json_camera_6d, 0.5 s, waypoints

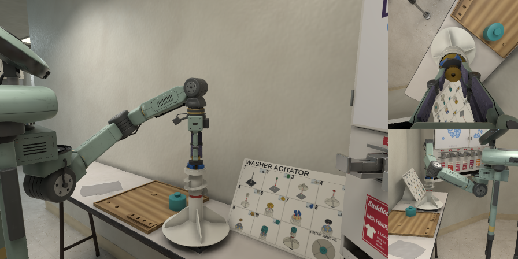R 7 93 962, 0 99 15, 9 -15 98, 30. Base. Camera 1305, 0 -99 -16
{"arm": {"position": [0.007, 0.093, 0.962], "rotation": [-0.996, -0.010, 0.085, 0.085, -0.152, 0.985], "gripper": 0.030}, "base": [0.000, 0.000, 0.000]}

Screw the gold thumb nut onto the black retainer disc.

{"arm": {"position": [0.007, 0.093, 0.962], "rotation": [-0.996, -0.011, 0.084, 0.085, -0.152, 0.985], "gripper": 0.040}, "base": [0.000, 0.000, 0.000]}
